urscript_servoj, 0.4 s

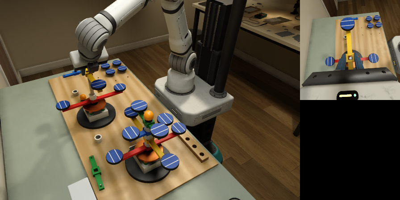R joints -23 18 87 -33 90 -63, 549 72 1079, 0 -59 -81, -100 0 0, 25. Torso joints 384. Camera 708 792 1508, -39 -67 -63, -87 50 0
servoj([-0.3939, 0.3185, 1.5209, -0.5749, 1.5691, -1.0964])
rq_move(198)
set_torso([0.384])

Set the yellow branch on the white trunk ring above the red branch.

servoj([-0.3936, 0.3327, 1.5757, -0.5755, 1.5109, -1.0594])
rq_move(255)
